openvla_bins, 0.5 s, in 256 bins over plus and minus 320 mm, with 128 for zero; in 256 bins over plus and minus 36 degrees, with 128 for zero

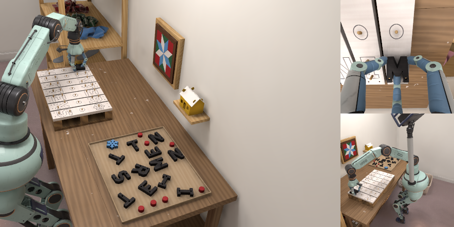R -551 -276 1986, -10 81 58, 9 -57 81, 48, tips 0 -32 147, 28 16 147, -27 15 147. Base. Camera 1077, 9 -81 -58

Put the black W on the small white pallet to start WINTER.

128 128 128 128 128 128 109 128 121 129 135 134 130 123 131 129 128 128 128
